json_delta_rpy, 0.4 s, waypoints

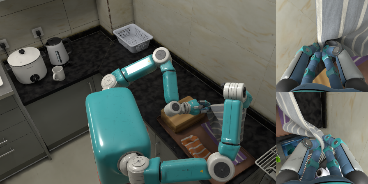R 589 -155 416, 57 27 -78, 76 -53 37, 0, tips 0 -3 123, 7 0 125, 0 8 128, -5 0 127. L 516 4 262, 96 0 -27, 1 -100 2, 0, tips 0 6 124, 5 0 123, 0 -4 124, -4 0 127. Base. Camera -28 -786 1259, 15 71 -69, 96 -27 -7

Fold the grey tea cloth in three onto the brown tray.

{"right": {"position": {"x": -2.4, "y": 21.3, "z": 17.7}, "rotation": {"roll": 1.2, "pitch": -1.5, "yaw": -0.6}, "thumb": {"thumb_x": 0.0, "thumb_y": 33.5, "thumb_z": -32.7}, "index": {"index_x": -44.5, "index_y": 0.0, "index_z": -53.6}, "middle": {"middle_x": 0.0, "middle_y": -53.2, "middle_z": -62.8}, "ring": {"ring_x": 53.4, "ring_y": 0.0, "ring_z": -62.2}}, "left": {"position": {"x": -0.4, "y": -14.0, "z": -13.0}, "rotation": {"roll": -13.3, "pitch": -0.8, "yaw": 0.6}, "thumb": {"thumb_x": 0.0, "thumb_y": -34.8, "thumb_z": -32.8}, "index": {"index_x": -41.8, "index_y": 0.0, "index_z": -49.7}, "middle": {"middle_x": 0.0, "middle_y": 42.6, "middle_z": -52.1}, "ring": {"ring_x": 48.7, "ring_y": 0.0, "ring_z": -59.8}}}
